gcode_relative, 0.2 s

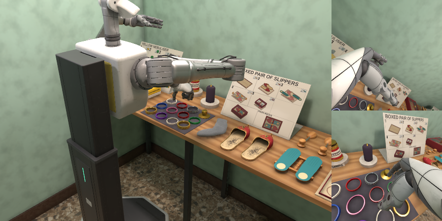R 474 -28 138, 23 34 -91, 73 -68 -7, 54, tips 11 3 134, 16 99 135, 7 47 80, -11 43 71. L 508 214 513, 25 -96 -16, -95 -27 13, 104, tips 9 10 133, 25 -112 135, 6 -113 135, -11 -113 131. Base. Camera -659 -992 857, 63 61 -47, 69 -72 -1

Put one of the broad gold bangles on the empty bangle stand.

T1 G91 G1 X-0.5 Y-1.8 Z-7.7 A-3.0 B-1.3 C1.0 S54.2
